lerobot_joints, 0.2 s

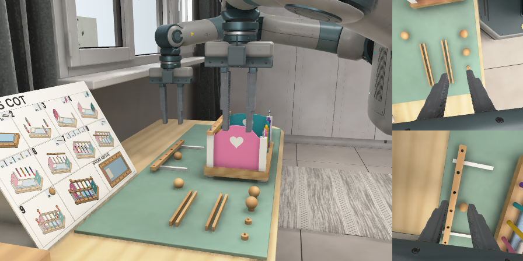R joints 100 17 -103 75 -78 83 -36, 698 -72 128, -2 0 -100, -100 -4 2, 39. L joints 112 58 -97 132 106 -91 -17, 441 276 206, 0 0 -100, -100 0 0, 35. Torso joints 579. Base. Camera 343 985 374, 25 -94 -24, -97 -25 0
{"right_j1.pos": 100.0, "right_j2.pos": 16.9, "right_j3.pos": -103.0, "right_j4.pos": 75.0, "right_j5.pos": -77.6, "right_j6.pos": 83.4, "right_j7.pos": -36.2, "right_grip.pos": 30, "left_j1.pos": 111.9, "left_j2.pos": 58.3, "left_j3.pos": -96.9, "left_j4.pos": 131.6, "left_j5.pos": 106.1, "left_j6.pos": -91.1, "left_j7.pos": -17.3, "left_grip.pos": 28, "t1.pos": 579.3, "forward.pos": 0.0, "left.pos": 0.0, "turn_left.pos": 0.0}

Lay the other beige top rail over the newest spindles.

{"right_j1.pos": 98.6, "right_j2.pos": 16.4, "right_j3.pos": -103.7, "right_j4.pos": 73.7, "right_j5.pos": -78.9, "right_j6.pos": 81.5, "right_j7.pos": -35.0, "right_grip.pos": 33, "left_j1.pos": 112.0, "left_j2.pos": 58.3, "left_j3.pos": -96.9, "left_j4.pos": 131.6, "left_j5.pos": 106.2, "left_j6.pos": -91.1, "left_j7.pos": -17.3, "left_grip.pos": 28, "t1.pos": 579.3, "forward.pos": 0.0, "left.pos": 0.1, "turn_left.pos": 0.0}
